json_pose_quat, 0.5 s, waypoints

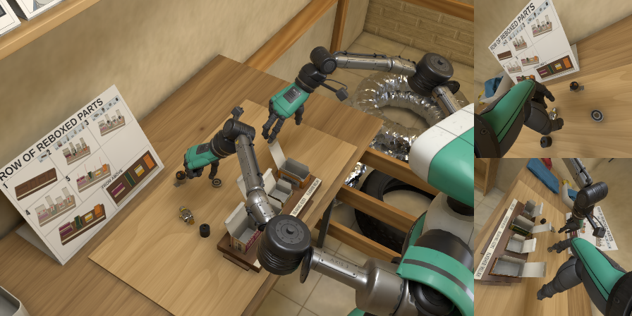R 557 -101 1060, 13 -5 -99, 34 94 0, 94, tips 15 -8 124, 24 102 126, 7 101 125, -10 40 66, -21 39 60. L 693 109 983, 2 1 -100, -91 -42 -2, 26, tips 15 -19 125, 15 -75 125, 6 -43 74, -10 -40 66, -21 -39 60. Base. Camera 119 802 2009, 37 -57 -73, -83 -55 0
{"right": {"position": [0.557, -0.101, 1.060], "rotation": [0.069, 0.171, 0.983, -0.011], "gripper": 0.094, "thumb": [0.015, -0.008, 0.124], "index": [0.024, 0.102, 0.126], "middle": [0.007, 0.101, 0.125], "ring": [-0.010, 0.040, 0.066], "little": [-0.021, 0.039, 0.060]}, "left": {"position": [0.693, 0.109, 0.983], "rotation": [0.007, -0.842, 0.540, -0.006], "gripper": 0.026, "thumb": [0.015, -0.019, 0.125], "index": [0.015, -0.075, 0.125], "middle": [0.006, -0.043, 0.074], "ring": [-0.010, -0.040, 0.066], "little": [-0.021, -0.039, 0.060]}, "base": [0.000, 0.000, 0.000]}

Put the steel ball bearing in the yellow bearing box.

{"right": {"position": [0.598, -0.197, 1.052], "rotation": [-0.002, 0.201, 0.980, -0.002], "thumb": [0.015, -0.007, 0.125]}, "left": {"position": [0.694, 0.039, 0.925], "rotation": [0.011, -0.842, 0.539, -0.012], "thumb": [0.015, -0.018, 0.125], "ring": [-0.011, -0.040, 0.066]}}
